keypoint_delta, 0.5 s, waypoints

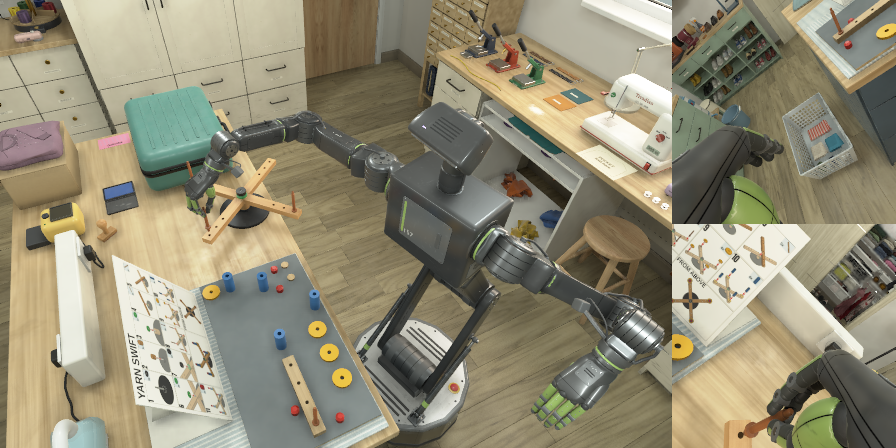R -402 972 984, -5 100 -3, -78 -6 -62, 1, tips 15 38 124, 24 54 126, 7 54 125, -10 42 56, -22 41 51. L 471 943 395, 1 100 0, 86 0 52, 96, tips 15 12 123, 21 -106 124, 4 -106 125, -13 -107 122, -28 -104 102. Base. Camera 1150, 0 72 69, 100 0 0

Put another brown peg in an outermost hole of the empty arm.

R499503501496499497503499503t501507497i498496497m500497498r500500500l501499501 L500500500 B500500500
